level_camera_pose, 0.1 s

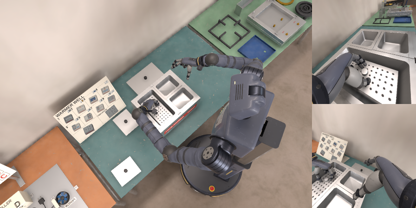R 83 1394 791, -43 86 -26, -76 -19 62, 96, tips 15 -12 123, 24 104 125, 6 106 125, -10 39 70, -21 38 63. L -74 1592 628, 44 90 -3, -7 0 -100, 39, tips 15 -20 125, 23 -74 125, 6 -74 126, -10 -40 66, -21 -39 59. Base. Camera 1737, -5 92 38, 100 5 0
R521848448457586474424481562096t500500500i500500500m500500500r500500500l500500500 L481898407544590497493500400039t500500500i500500500m500500500r500500500l500500500 B500500500

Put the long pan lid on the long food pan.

R519848449458586472423482561085t500510501i500490500m500490500r500501497l500501497 L481895407544590497493500400039i500501501r500500499
